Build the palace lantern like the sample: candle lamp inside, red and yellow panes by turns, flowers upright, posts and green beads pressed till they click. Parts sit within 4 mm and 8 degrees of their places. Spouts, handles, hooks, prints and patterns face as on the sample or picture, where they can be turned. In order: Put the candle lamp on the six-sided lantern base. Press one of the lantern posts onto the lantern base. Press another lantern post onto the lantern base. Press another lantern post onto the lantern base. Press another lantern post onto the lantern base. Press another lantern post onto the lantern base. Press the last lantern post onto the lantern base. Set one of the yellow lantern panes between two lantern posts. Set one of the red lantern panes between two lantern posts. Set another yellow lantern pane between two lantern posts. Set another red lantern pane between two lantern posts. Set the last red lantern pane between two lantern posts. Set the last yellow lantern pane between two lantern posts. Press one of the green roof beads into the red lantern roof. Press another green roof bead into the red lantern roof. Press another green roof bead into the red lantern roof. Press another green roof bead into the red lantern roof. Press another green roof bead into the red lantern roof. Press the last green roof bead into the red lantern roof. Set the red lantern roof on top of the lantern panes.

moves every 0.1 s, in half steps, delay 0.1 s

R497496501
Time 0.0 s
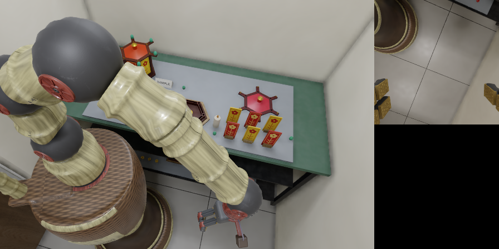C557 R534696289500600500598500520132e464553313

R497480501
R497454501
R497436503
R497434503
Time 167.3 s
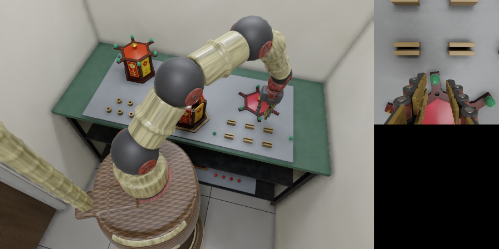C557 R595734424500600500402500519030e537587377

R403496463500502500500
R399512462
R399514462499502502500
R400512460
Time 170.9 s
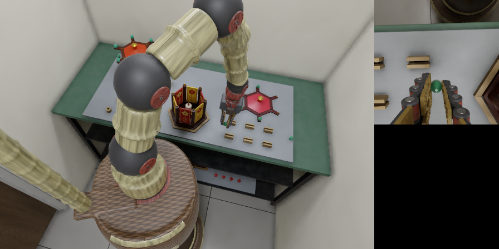C557 R558731411499600500402499522015e521573373

R594490535
R594494535
R594498535
R596502536
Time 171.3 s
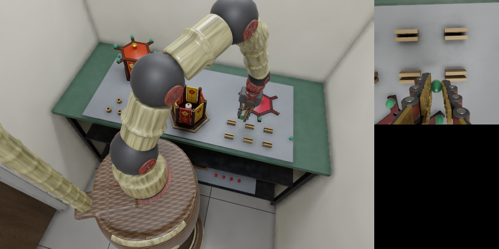C557 R577731418499600500402499522015e530580376

R596502536
R596504534
R594504535
R594506535
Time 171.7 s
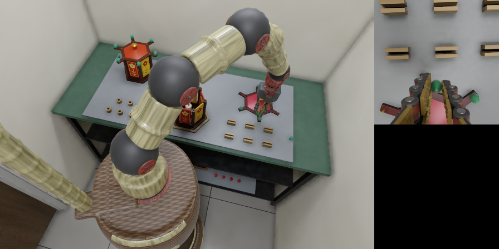C557 R601732427499600500402499522015e541592379

R594510535
R592516534
R579524529
R559530520
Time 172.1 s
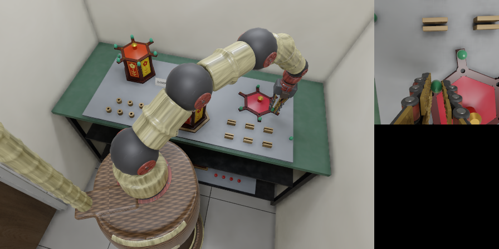C557 R619736434499600500402499522015e550610382

R532526511
R511514505
R498502499
hold
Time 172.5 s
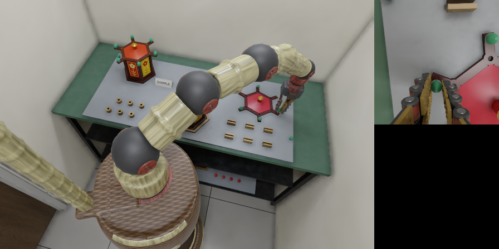C557 R626741437500600500402499522015e553617383

hold
hold
hold
R499498497
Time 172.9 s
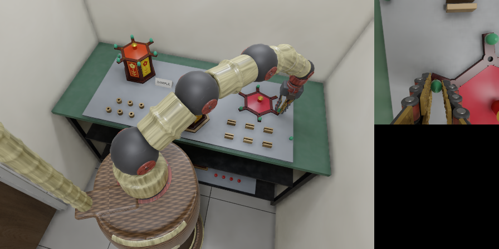C557 R625741437500600500402500522015e553617383

R500500496
R500502496
R499506497
R499508497
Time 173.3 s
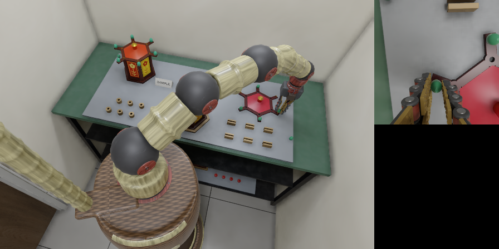C557 R626742436500600500402500522015e553618383

R497508497
R497508497
R497508497
R497506497
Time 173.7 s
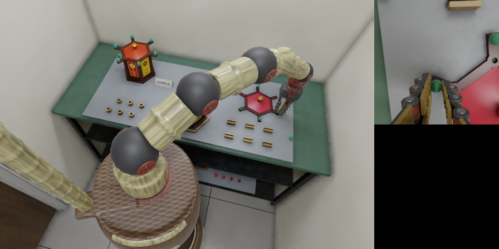C557 R626745436500600500402500522015e553620383

R497508497
R495510496
R499496497
hold
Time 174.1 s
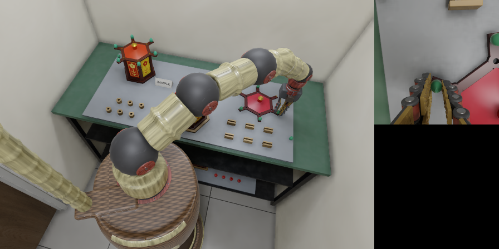C557 R626745436500600501402500522015e553621383

hold
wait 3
R497496497500500500514
hold
hold
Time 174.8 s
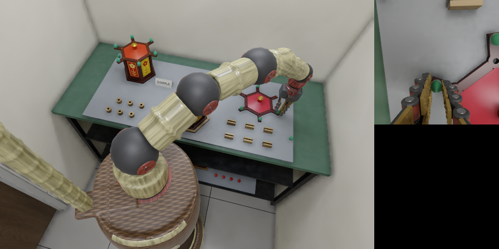C557 R626745436500600500402500522015e553620383

hold
hold
R498496499
R498494499
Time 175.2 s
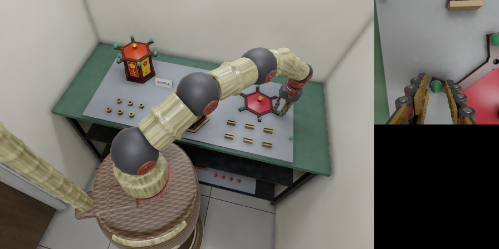C557 R626746436500600500402500522030e553620383

R498470495
R500440489
R508426466
R513432438500500500503
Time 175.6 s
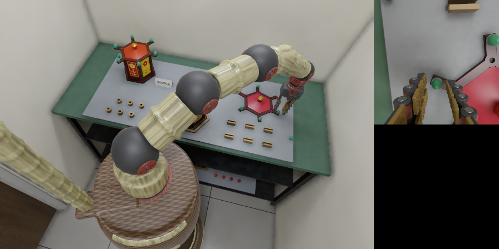C557 R626738435500600500402500522030e552612381

R520464413
R522500403
R523524399
R524528402
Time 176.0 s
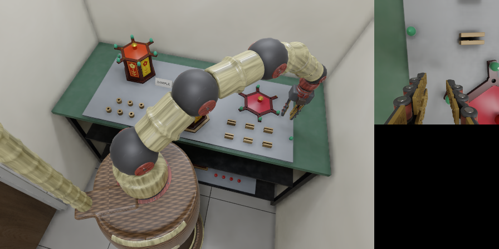C557 R631733416500600501402500522030e556605371

R520526411
R515520424
R508510451
hold
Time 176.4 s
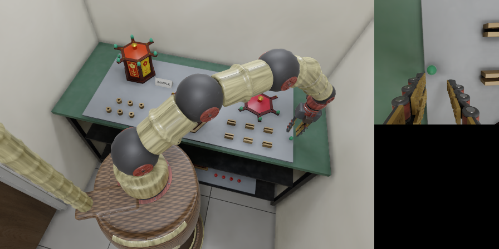C557 R635739399500600501402500522033e559606363

R499496497
hold
R499498497
R497516497
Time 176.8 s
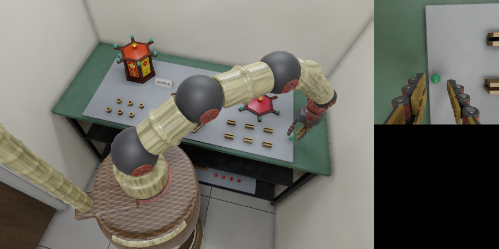C557 R635740398500600500402500522033e559606363

R493538495500502500496
R493540495
R496522498
R496506498
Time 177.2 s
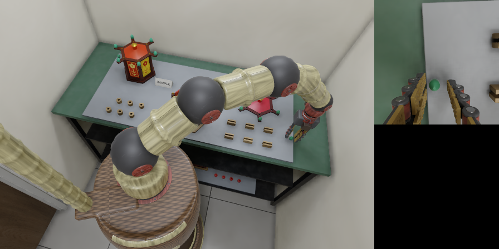C557 R635747397500600500403500523033e560611363

hold
hold
R499496497500500500471
hold
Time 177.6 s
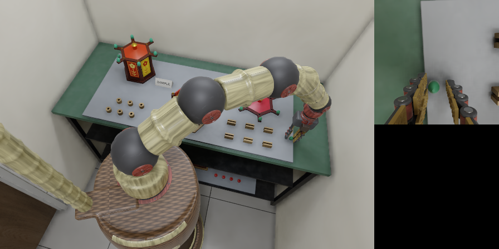C557 R634748397500600500403500523028e560611364

hold
hold
hold
hold
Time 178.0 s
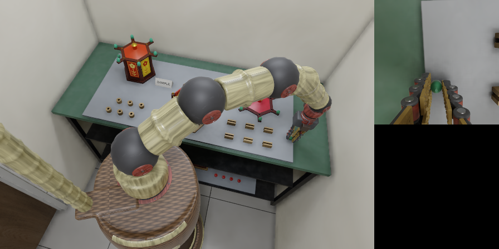C557 R634748398500600500403500523016e560611364

R496494498
R497476501
R498454506
R497434527
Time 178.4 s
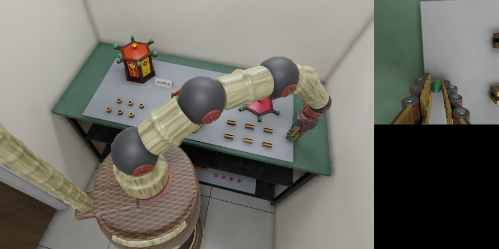C557 R634745398500600500403500523015e559608363

R493430553
R491442577
R490464589
R489482597
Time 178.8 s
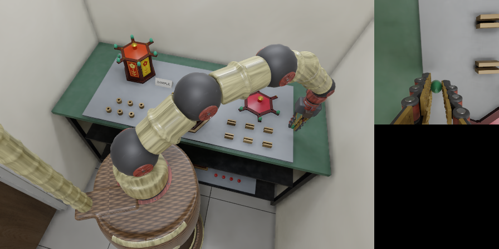C557 R633732411500600500403500523015e556605371

R490490600
R489496597
R489500597
R489506597
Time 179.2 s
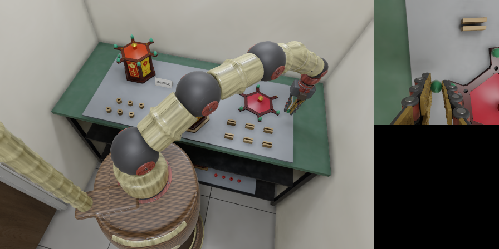C557 R631731433499600499403500523015e554615382

R488510595
R491510579
R495508554
R494506539
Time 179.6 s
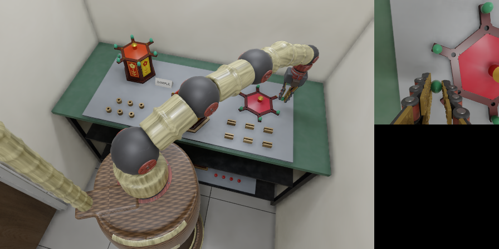C557 R630734454499600499403500523015e552631391

R493506536
R492508535
R493512523
R491510505e492584499
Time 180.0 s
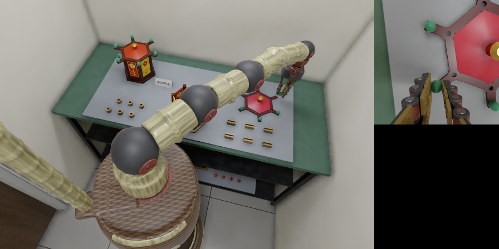C557 R630736462500600500403500523015e551650394

Re494538498
hold
hold
hold
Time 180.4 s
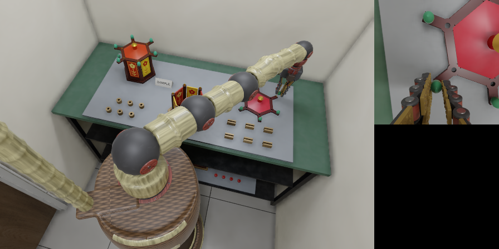C557 R630738463500600500403500523015e551655394

hold
hold
hold
hold
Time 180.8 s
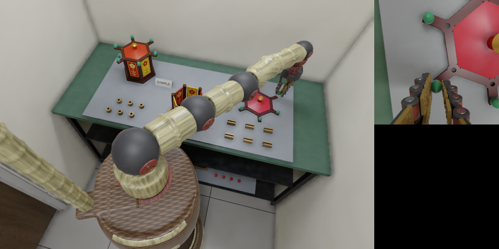C557 R630738463500600500403500523015e551655394

R488494488 B501499500
R485494485 B502498500
R485494485 B502497500
R484492482 B503497500
R484490480e488530486 B504496500
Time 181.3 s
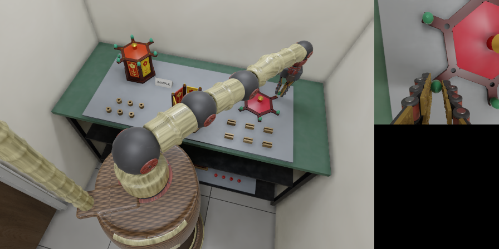C557 R630738463500600500403500523015e551650394

R484496480 B504496500
R484504482 B504495500
R485498483 B505495500
R487492484 B505495500
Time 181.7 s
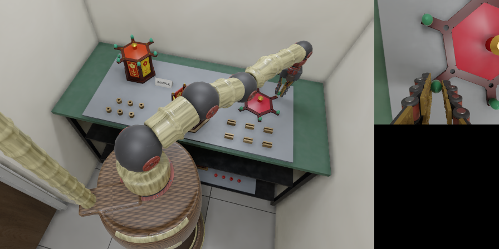C557 R629738462499600500403500523015e550654394

R489490485 B504495500
R485496483 B504496500
R489498485 B503496500
R489496489 B503497500
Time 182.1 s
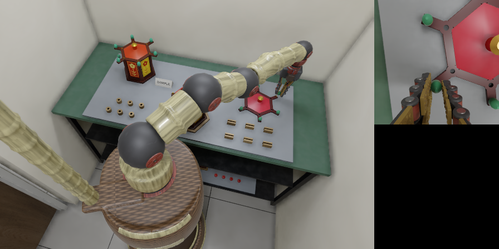C557 R629738462500600500403500523015e550649394

R491496490
B501499500
hold
hold
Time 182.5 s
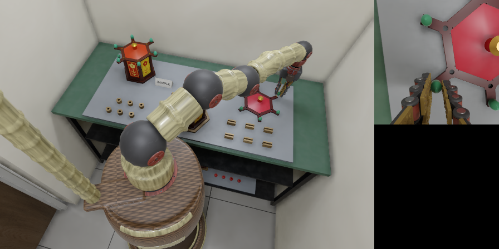C557 R629738462500600500403500523015e550648394

hold
hold
R495506507
R496516516e510510522
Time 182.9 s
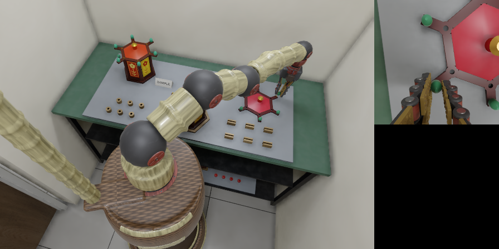C557 R629738463500600500403500523015e551649395

R495518511e507500518
R497506501501500498500e507500509
hold
hold
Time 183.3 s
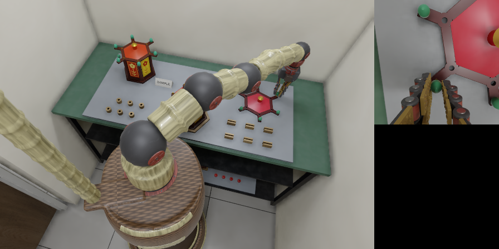C557 R629742465500600500403500523015e552647397

hold
hold
hold
hold
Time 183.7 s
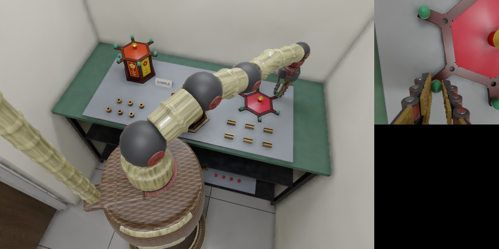C557 R629742465500600500403500523015e552647397

R493494495
hold
hold
hold
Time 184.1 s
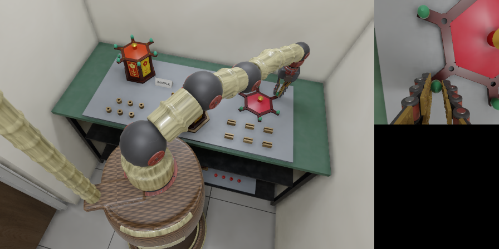C557 R629741465500600500403500523015e551646397

hold
hold
R495498496
R495502496
R496506494
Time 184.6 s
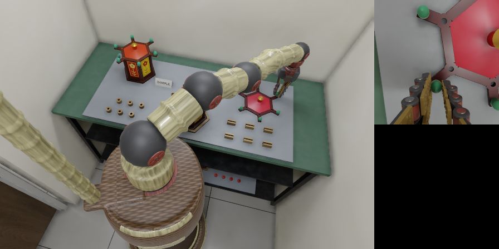C557 R628742465500600500403500523015e551647397

R496506494
R497506497
R495506496
R495508496
